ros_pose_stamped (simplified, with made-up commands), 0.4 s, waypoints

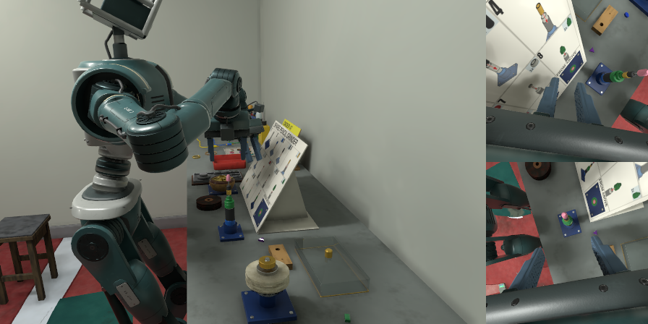R 312 -157 1063, 0 38 -92, 100 0 0, 70. L 399 22 1003, 24 -43 -87, -87 -50 0, 25. Base. Camera 294 -1113 1320, 6 96 -28, 100 -7 -3
right_pose: {position: {x: 0.3124, y: -0.1568, z: 1.0631}, orientation: {x: -0.693, y: -0.695, z: -0.137, w: 0.138}}
right_gripper: {position: 0.0700}
left_pose: {position: {x: 0.3988, y: 0.0221, z: 1.0030}, orientation: {x: 0.836, y: -0.486, z: 0.220, w: 0.128}}
left_gripper: {position: 0.0252}
base: {forward: 0.0000, left: 0.0000, turn_left: 0.000}

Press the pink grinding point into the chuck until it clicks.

right_pose: {position: {x: 0.3124, y: -0.1566, z: 1.0628}, orientation: {x: -0.693, y: -0.695, z: -0.136, w: 0.137}}
left_pose: {position: {x: 0.3632, y: 0.0497, z: 1.0224}, orientation: {x: 0.836, y: -0.486, z: 0.221, w: 0.128}}
left_gripper: {position: 0.0696}
